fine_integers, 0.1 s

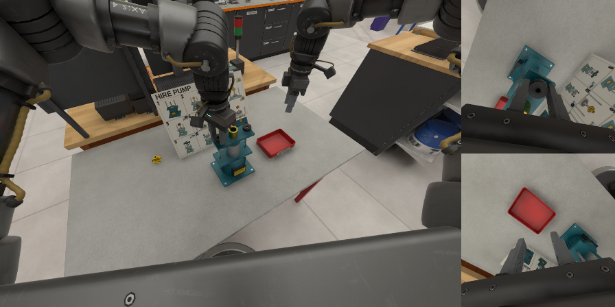R 593 -279 259, 0 0 -100, -97 26 0, 44. L 478 -6 234, 1 0 -100, 72 69 1, 31. Base. Head -6 53. Camera 124 -8 606, 60 -7 -79, -11 -99 0
59260,-27877,25910,19145,-24878,46,4422,47782,-569,23368,12349,28834,102,3051,0,0,0,-1115,9176

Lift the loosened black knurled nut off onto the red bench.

59304,-27899,25920,19143,-24878,45,4422,47804,-572,23451,7683,30399,-17,1952,1,-2,-2,-1124,9173
